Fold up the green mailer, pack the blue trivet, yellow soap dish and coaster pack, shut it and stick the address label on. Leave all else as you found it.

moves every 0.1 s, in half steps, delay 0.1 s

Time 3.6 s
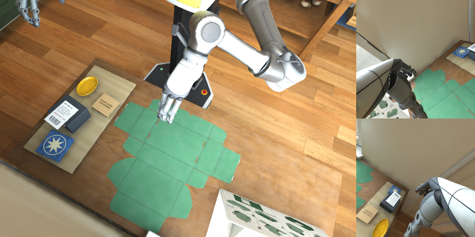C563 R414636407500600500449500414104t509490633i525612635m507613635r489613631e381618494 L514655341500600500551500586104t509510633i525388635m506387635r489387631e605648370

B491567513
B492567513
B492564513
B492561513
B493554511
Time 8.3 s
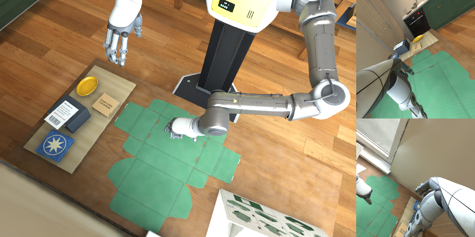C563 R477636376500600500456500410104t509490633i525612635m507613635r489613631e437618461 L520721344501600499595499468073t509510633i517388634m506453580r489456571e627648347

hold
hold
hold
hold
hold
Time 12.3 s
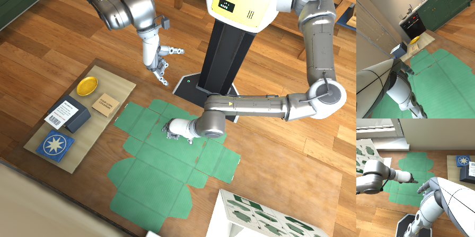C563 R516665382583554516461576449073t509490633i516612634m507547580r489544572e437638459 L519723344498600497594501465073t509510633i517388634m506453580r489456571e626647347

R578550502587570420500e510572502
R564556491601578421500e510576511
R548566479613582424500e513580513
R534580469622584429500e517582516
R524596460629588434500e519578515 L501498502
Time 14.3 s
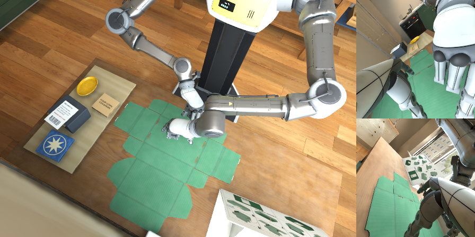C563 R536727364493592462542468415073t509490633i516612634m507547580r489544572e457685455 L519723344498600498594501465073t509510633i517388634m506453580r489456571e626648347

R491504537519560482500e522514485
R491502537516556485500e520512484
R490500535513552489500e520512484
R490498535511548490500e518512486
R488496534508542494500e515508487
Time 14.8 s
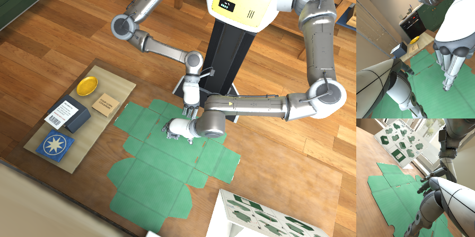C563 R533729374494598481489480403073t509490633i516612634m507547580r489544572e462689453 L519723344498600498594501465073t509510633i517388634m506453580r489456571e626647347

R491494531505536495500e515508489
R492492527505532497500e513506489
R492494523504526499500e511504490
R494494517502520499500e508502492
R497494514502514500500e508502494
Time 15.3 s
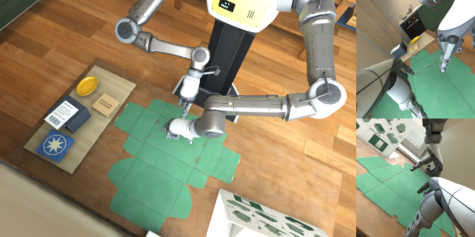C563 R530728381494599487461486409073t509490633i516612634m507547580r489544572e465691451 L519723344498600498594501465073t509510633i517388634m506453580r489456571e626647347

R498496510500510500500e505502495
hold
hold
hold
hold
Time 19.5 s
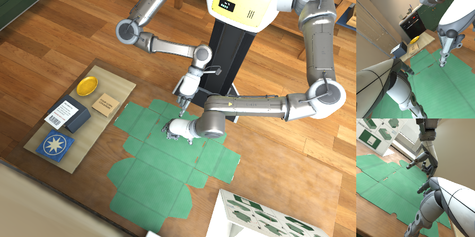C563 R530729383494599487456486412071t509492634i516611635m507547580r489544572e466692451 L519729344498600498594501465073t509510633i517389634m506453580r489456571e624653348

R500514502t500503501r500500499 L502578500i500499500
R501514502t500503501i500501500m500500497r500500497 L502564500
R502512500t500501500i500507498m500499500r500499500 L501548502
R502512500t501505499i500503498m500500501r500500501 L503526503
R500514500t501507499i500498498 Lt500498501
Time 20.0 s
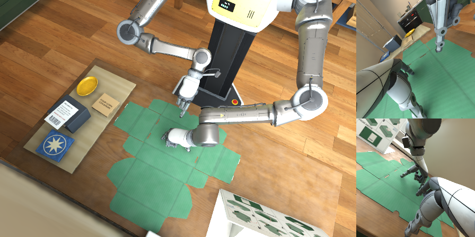C563 R530732383494599487456486412062t510497635i516603637m507547579r489543571e466693453 L519744344498600497594501465075t509512632i516388634m506453580r489456571e622661351

R499516498t501508499i500496498 Lt500497501i500501500
R499516498t502509497i500497498
R500516500t502507497i500496499
R500516500t501505497i500494498e500500498 Lt500496501
R500514500t501505495i500491495 Le495506503
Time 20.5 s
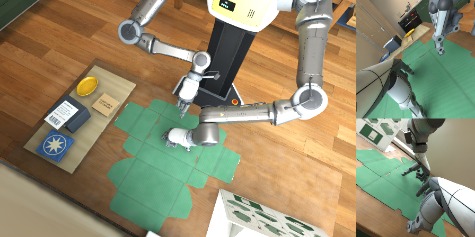C563 R530736383494599487456486412047t512509632i516598635m507547580r489544572e467694454 L519744344498600497594501465075t509512633i516387634m506453580r489456571e622661351

R500514500t501505495i500494495
R500514500t501504495i500496495 Lt501495502i501502501
R500514498t501504495i500495494 Lt501494502i501504501
R500514498t501503496i500492494 Li501506502
R500514500t501503497i500495495 Lt501494502i501507502
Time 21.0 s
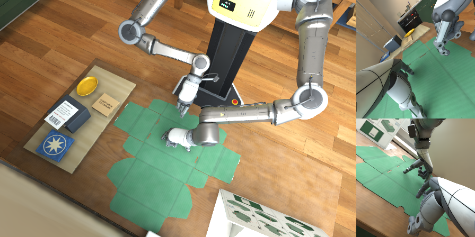C563 R530741383494599487455486412035t514516625i517587628m507547580r489544572e467695454 L519744344498600497594501465075t509511633i516387634m506453580r489456571e622660350

Ri500496498 Li500509503
Rt500502500i500497500 Lt501493502i500511503
Li500512503
Rt500503500 Li501512503
Rt500501500i500498499 L506522501t501491503i501513503
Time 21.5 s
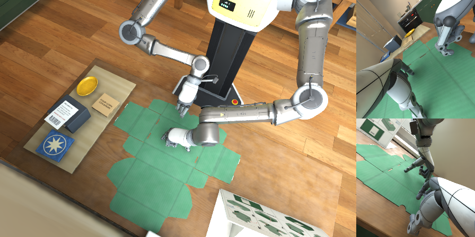C563 R530742383494599487456486412027t515519622i517579624m507547580r489544572e467695455 L519744344497600497594501465075t508512632i516389634m506453580r489456571e622661350

Rt500502500i501497499m500500497r500500497 Li501513503
R500500498i500501500m500500499r500500499 Lt501490503
Rt500502500m500500501 Li501513503
R500500498m500500502r500500502 Lt502489503
Rm500500501r500500501
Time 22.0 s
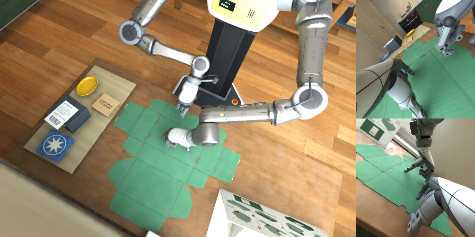C563 R530742383494599487456486412025t515522622i517579624m507547579r489544570e467695455 L519744344497600497594502465075t508512632i516389635m506453580r489456571e622661351

Lt502488503
L506522501500500498500
R500508498
R499522496 Lt502487504
R499524498 Lt502486504
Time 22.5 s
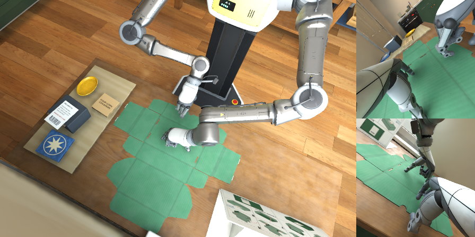C563 R530745382494599487456486412024t515523622i517579624m507547580r489544571e468696455 L519744344497600497594502465075t508512632i517389635m506453580r489456571e622661351

R498514500
R496504493 L508522502t502486504i500513503
R490502481e497490489 L507522504t502486504
R489502479 L507522506t502486504
L508522508500502498500t502486504
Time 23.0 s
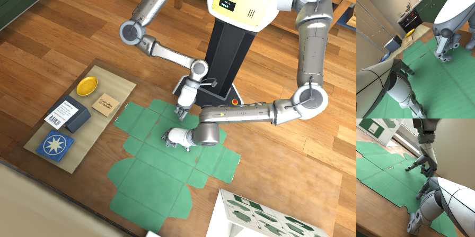C563 R529746380494599487456486411028t515519622i517579624m507547580r489544571e468696455 L519744344497600496594501465073t509511633i516389635m506453580r489456571e622661351

R495502495500500502500t501505501
R495498497t501507501 L508522508
R495496497t501508501 Lt502486503i502514503
R495492495t502509500
R495488495t502511499
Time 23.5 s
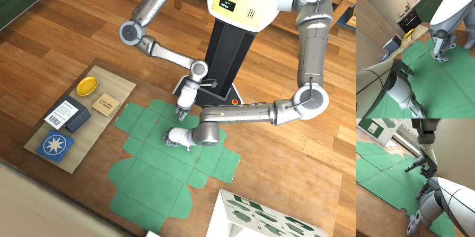C563 R529745379494599488456487411030t514517624i517579624m507547580r489544571e468695454 L519744344497600496593501464073t509511633i515389634m506453580r489456571e622660350

R495486495 Lt502485503i503514503
R493484494t502513499
R492482492t502514498
R492480490t503515497 Lt502484504
R492480490t503516496 Li504513504
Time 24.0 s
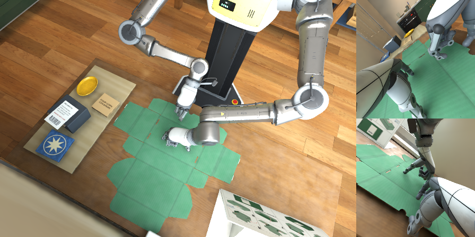C563 R528742379494599488456486411031t514516624i517579624m507547580r489544571e467694453 L519744344497600496593501464073t509510633i515389634m506453580r489456571e622660350

R491480487t503518496e493484488
R491478486t504519495 L506522508
R490476483t504520495 L504522507
R488476481t504521494 L505522505i504512503
R487476476t504521495 L505522505
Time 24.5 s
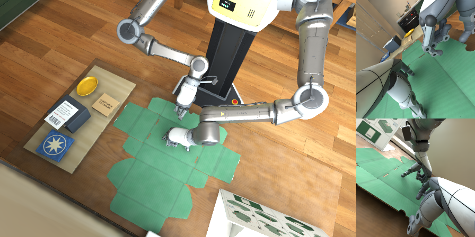C563 R527737376494599488456486411020t516527622i517579624m507547580r489544571e466692451 L519744344497600496593501464070t509509633i516391635m506453580r489456571e622660350

R492480484t499495501 L505522503502500499500t502487503
R492480484t498488503 L503524503502500499500
R490482481t498488503 L504524501
R492488484t499493502
R496494493 Lt502488503
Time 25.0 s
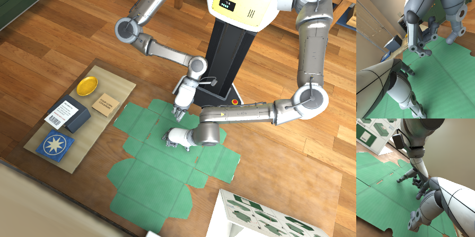C563 R525732371494599487456486411022t515525622i517579624m507547580r489544571e465688449 L519744344497600496594501465070t509509633i518391635m506453580r489456571e622661350

hold
Li501511502
hold
R510502519e500502502
R528504556e505516514 Lt502488503
R533528568e510530525 Li500512503
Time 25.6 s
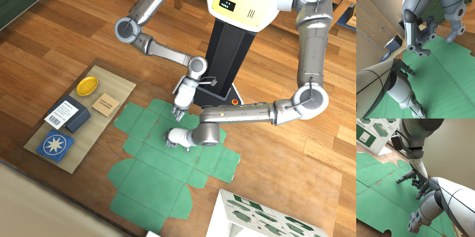C563 R525731372494599487456486411024t515523622i517579624m507547580r489544571e465688448 L519744344497600497594502465071t509509633i518391635m506453580r489456571e622661350

R522566544e515536530 Lt502489503
R508572516e513528524
R501540504 Li500511502
hold
R500500500 Lt502489502i500510502
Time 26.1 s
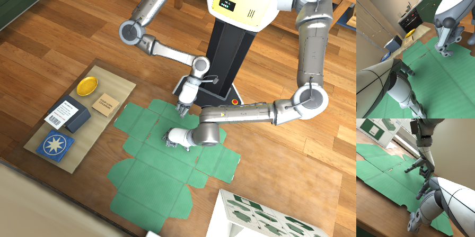C563 R530743382493599487456486411024t515523623i517579624m507547580r489544571e467695454 L519744344497600497594502465070t509509633i517392636m506453580r489456571e622661351

hold
R499508498 Li500511502
R497520497
R497522497500498500500
R496512499
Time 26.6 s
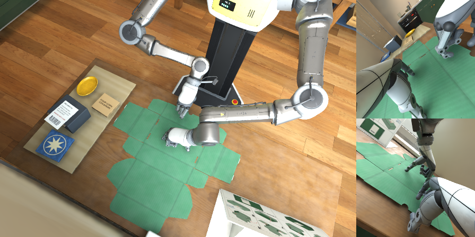C563 R530745382494599487456486411024t515523623i517579624m507547580r489544571e467695455 L519744344497600497594502465071t509510633i517391635m506453580r489456571e622661350

R494504492 L506524501t502488503
R488502481 L507524504
R489502479 L507524506
R493504486 L508524508
R494502492t501505500
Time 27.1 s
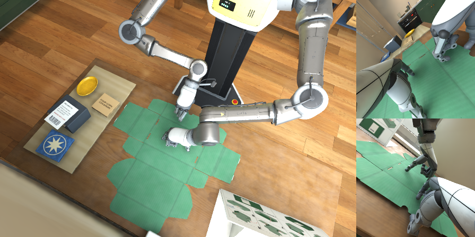C563 R528746379494599488456486411030t514517622i517579624m507547580r489544571e467695454 L519744344497600496593501464071t509510633i516391635m506453580r489456571e622661350

R495498495t501507500 L508524508502500499500
R495496495t501509500e496492493 L508524508
R495492495t502510500
R495490495t502512499
R495488495t502513499
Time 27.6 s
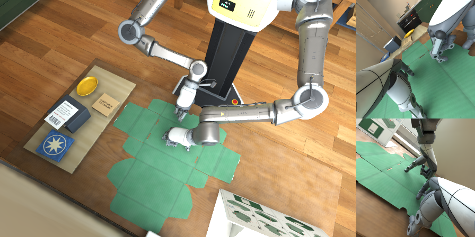C563 R528744379494599487456486411031t514516623i517579624m507547580r489544571e466694454 L519744344497600496593501464071t509510633i515391635m506453580r489456571e622661350

R495486495t502514498 Li503511503
R494484492t503515498
R492482490t503516498
R493480488t503516497 Lt501490503
R491480486t503517497 Lt501491502i503511502
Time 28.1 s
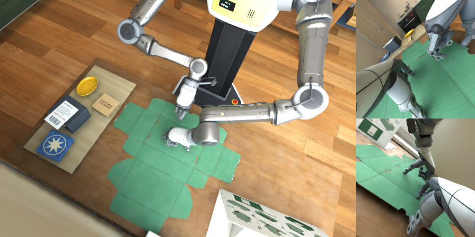C563 R528741378494599488457486411030t514517623i517579624m507547580r489544571e466692453 L519744344497600496593501464071t509510633i515391635m506453580r489456571e622661350

R491480486t503519497 Lt501492502i504511503
R490478483t504520496 L507524506
R488478481t504521496 L507524504t501493502
R487478478t504522495e494480484 L505524503t501493501i505511502
R487482476t504522495 L505524503t501494501i505510502
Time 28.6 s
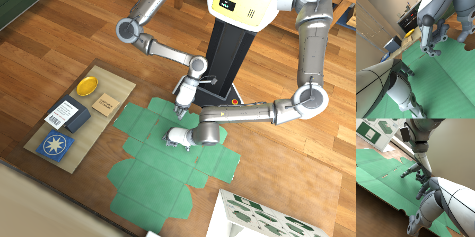C563 R527736376494599488457487411029t514518623i517579624m507547580r489544571e465690451 L519744344497600496593501464071t509510633i515392635m506453580r489456571e622661351

R486482472t504522495 Lt501494501
R486486472t504522495 L506524501503500497500t501494501
R488492474
Lt501494501
hold
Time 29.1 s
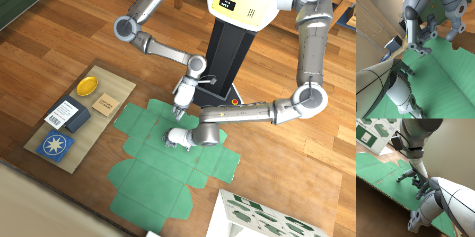C563 R524731371494599488457486411014t517533618i517579624m507547580r489544571e463687448 L519744344497600497594502465072t509511632i517392635m506453580r489456571e622661351

Rt501507500
Rt500500502
Rt500499501 L507524504500502498500
Rt499496502
Rt499495502
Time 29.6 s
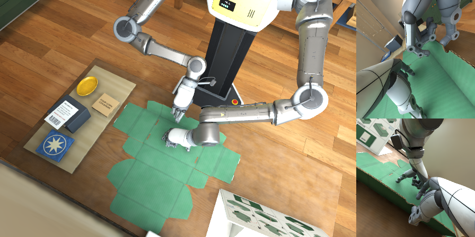C563 R524731371494599487457486411011t517536620i517579624m507547580r489544571e464687448 L519744343497600497594502466072t509511632i518392635m506453580r489456571e622661351

Rt499494502 Li502511502
Rt499494502
Li501511503
Rt499497501
Rt500498500
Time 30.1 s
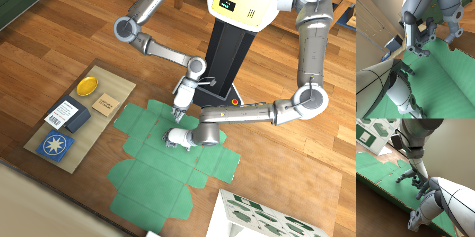C563 R524731371494599487456486411021t516526623i517579624m507547580r489544571e464687448 L519744343497600497594502466072t509510632i518391635m506453580r489456571e622661350

L505524503i501511502
Rt500500499
Li501510502
hold
Li501511502
hold
Li500511502
hold
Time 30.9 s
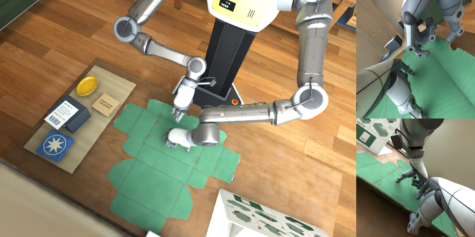C563 R524732371494599487456486411025t515522622i517579624m507547580r489544571e464687448 L519744344497600497594502465072t509510632i517392635m506453580r489456571e622661351

Rt501502499
hold
Rt501503499
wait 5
Rt501504500
hold
hold
R494490490t500500499i500497500
R488482483t501505499i501494499m500500499r500500499
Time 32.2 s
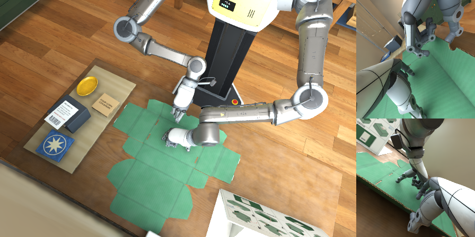C563 R524731371494599487456486411024t515523622i517579624m507547580r489544571e464687448 L519744344497600497594502465072t509510632i517392635m506453580r489456571e622661351

R486480474t501515496i502485495m500500497r500500497
R482486471t502520495i503484493m500500496r500500497
R473496465498500501500t502525492i503482491r500500497e490482491
R463510464495500503500t501521493i502486494m500500497r500500497e488484499
R449520480t499494503i498510507m500500502r500500503e479490518
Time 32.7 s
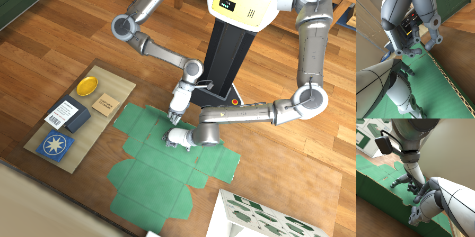C563 R518729362492599485457484411000t519544616i521557615m507547576r489544567e462682446 L519744344497600497594502465072t509510632i516392635m506453580r489456571e622661351

R439528498498500500500t497485506m500499504e471492534
R437534505t496481506m500499504e470496540
R439538506t496480506m500500502e475498537
R452538503t496478507m500501501e483500527
R465538500t495474508
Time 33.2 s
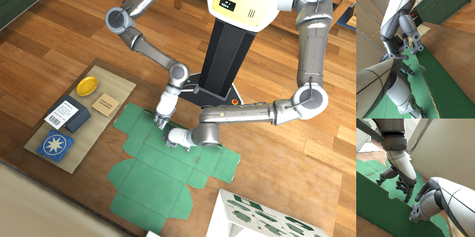C563 R505732360493598484457483412000t519543616i518571624m507546580r489544571e456680452 L519744344497600497594502465072t509510632i516392635m506453580r489456571e622661351

R476536496t494470508i499502500
R484534496t494467508
R489530502t494465507i500501500
Rt494465507
Rt494464507
